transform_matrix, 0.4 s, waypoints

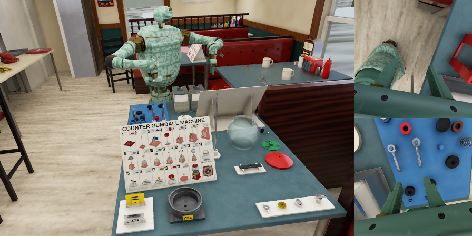R 444 -315 154, 0 1 -100, -48 -87 -1, 40. L 413 265 179, 0 0 -100, 87 -49 0, 56. Base. Camera 1827 -1095 778, -73 51 -46, 59 81 -4
right matrix: 0.875 -0.484 0.003 0.444 -0.484 -0.875 0.009 -0.315 -0.002 -0.009 -1.000 0.154; gripper: 0.040
left matrix: 0.488 0.873 0.001 0.413 0.873 -0.488 0.004 0.265 0.004 -0.001 -1.000 0.179; gripper: 0.056
base: 0.000 0.000 0.000

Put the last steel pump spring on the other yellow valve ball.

right matrix: 0.871 -0.492 0.004 0.398 -0.492 -0.871 0.013 -0.470 -0.002 -0.013 -1.000 0.116
left matrix: 0.488 0.873 0.001 0.413 0.873 -0.488 0.005 0.265 0.005 -0.002 -1.000 0.179
